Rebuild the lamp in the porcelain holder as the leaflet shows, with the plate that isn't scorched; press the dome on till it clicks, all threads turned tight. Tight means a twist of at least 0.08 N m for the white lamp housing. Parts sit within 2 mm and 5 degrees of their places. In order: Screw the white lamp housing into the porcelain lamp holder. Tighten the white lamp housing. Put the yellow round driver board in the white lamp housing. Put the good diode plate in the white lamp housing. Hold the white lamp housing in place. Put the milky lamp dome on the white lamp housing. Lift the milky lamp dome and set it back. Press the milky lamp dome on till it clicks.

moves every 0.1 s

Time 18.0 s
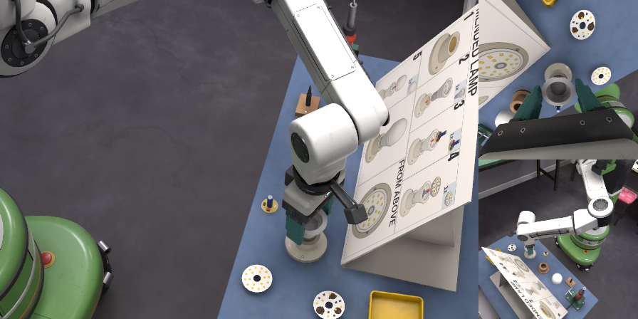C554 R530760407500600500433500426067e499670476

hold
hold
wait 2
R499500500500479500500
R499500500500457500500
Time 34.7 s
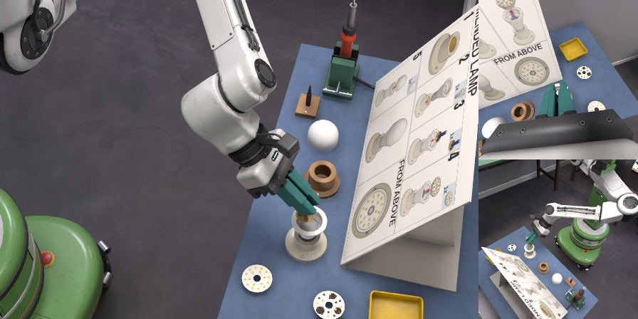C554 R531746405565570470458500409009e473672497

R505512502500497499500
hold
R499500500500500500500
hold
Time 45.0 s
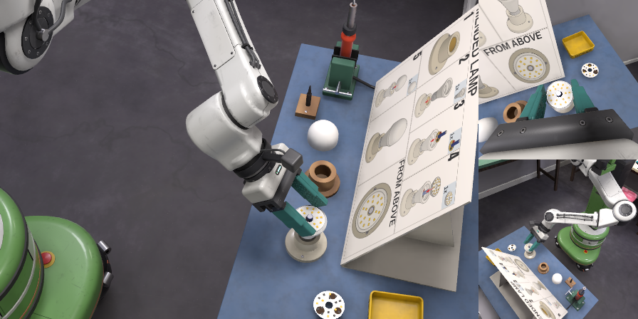C554 R532754406566569472461500408052e470682496

R500500500
hold
hold
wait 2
R500486500
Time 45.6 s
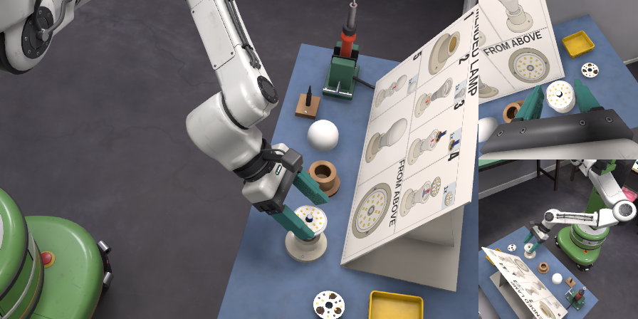C554 R532755406566570472461500408060e470682496

R500474504500499500513
R498476520501491503500
R497486537501482506500
R496499546501474507500e479507508
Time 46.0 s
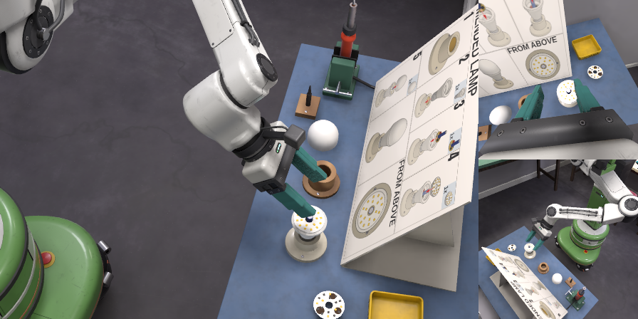C554 R531746414566573481473499404060e468675499

R496510548501468506500
R496514546502466504500
R496514545503465501500
R495513546503465497500
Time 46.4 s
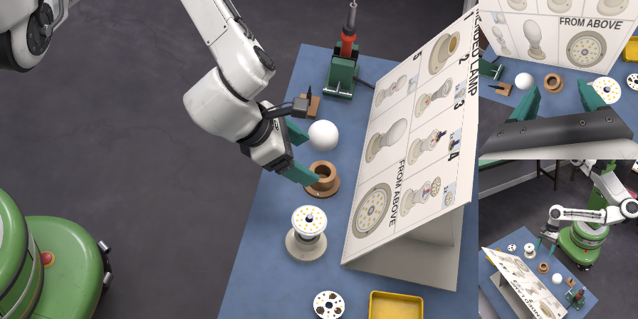C554 R530750434563577514521501402073e460685500

R495513546503466495500
R500516542504470493500e487531491
R506518536504475492500e491529489
R509518526503483494500
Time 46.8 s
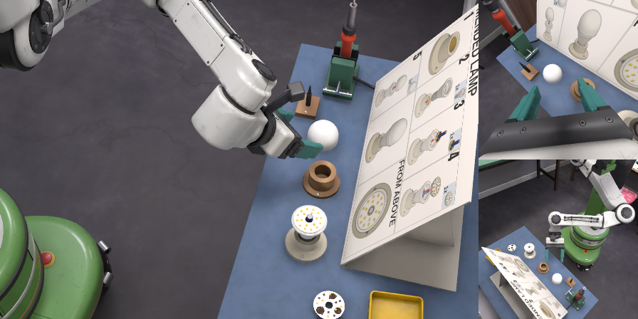C554 R530757451557570543560501420073e455697496

R510515517502491496500
R507509508
R502503503
R500500500500500500500
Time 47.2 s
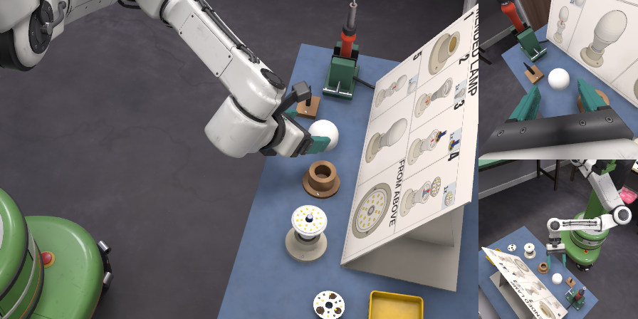C554 R532761456556567549566500425073e455700495

hold
hold
hold
R506507505
R512515511
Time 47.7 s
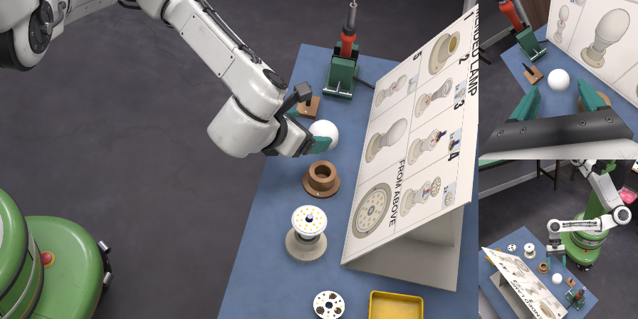C554 R534763457555567549566500425073e455700495

R515518514
R514517513
R513515511
R510513508
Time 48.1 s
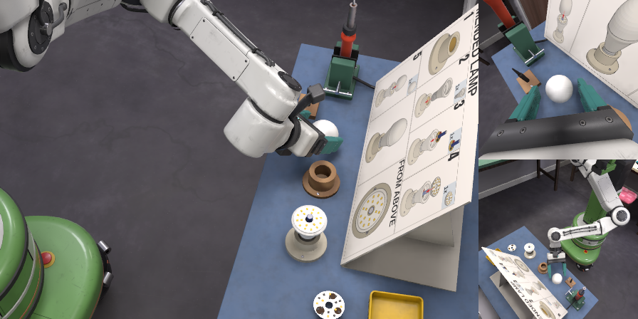C554 R540770463555567549566500425073e456701494

R508509506
R506507505500500500480
R504504504
hold
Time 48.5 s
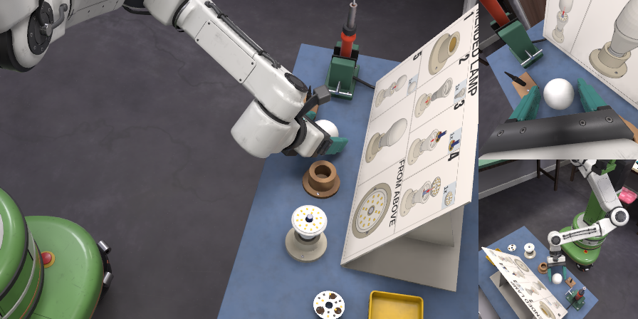C554 R542773465555567549566500425070e457702493

R500500501
hold
hold
R500500500
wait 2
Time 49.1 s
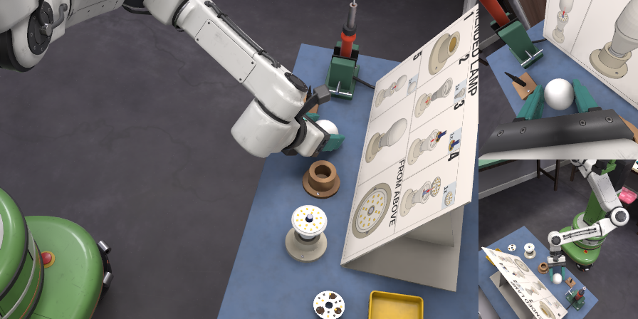C554 R542773465555567549566500425056e457702493

R499486498e498497503
R498472494499502501500
R495466482499506502500
R492467469499511503500
